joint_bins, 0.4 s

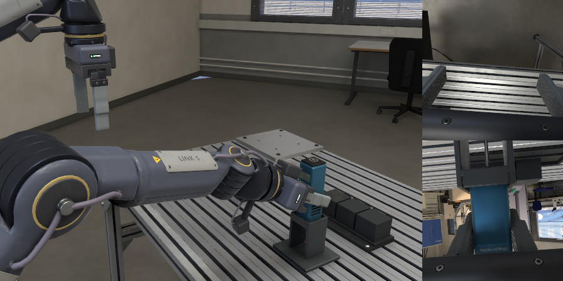R joints -25 51 -15 61 -65 18 63, 790 -81 124, 91 0 -42, 0 100 0, 36. L joints -32 24 1 51 -19 115 27, 432 111 291, 0 0 -100, 0 100 0, 110. Torso joints 347. Camera 251 -601 494, 48 81 -34, 86 -51 0

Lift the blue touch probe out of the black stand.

137 120 159 104 151 158 81 60 128 128 128 128 128 128 128 255 128
